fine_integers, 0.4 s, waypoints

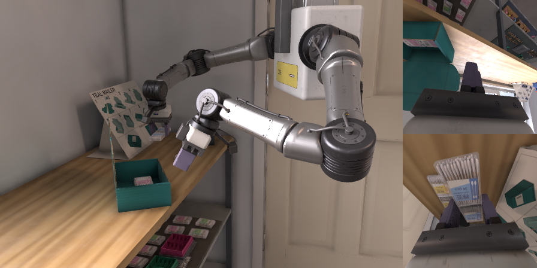R 515 -227 110, -6 -20 -98, 96 -27 0, 46. L 465 316 160, 50 -3 -87, 7 100 0, 0. Base. Camera 518 1241 483, -11 -96 -26, -99 12 -2
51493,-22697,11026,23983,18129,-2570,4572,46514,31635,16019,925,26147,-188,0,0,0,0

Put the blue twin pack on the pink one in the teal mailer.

53819,-8084,11969,22166,20100,-2428,3460,46484,31719,16052,928,26147,-179,13,-8,0,-1
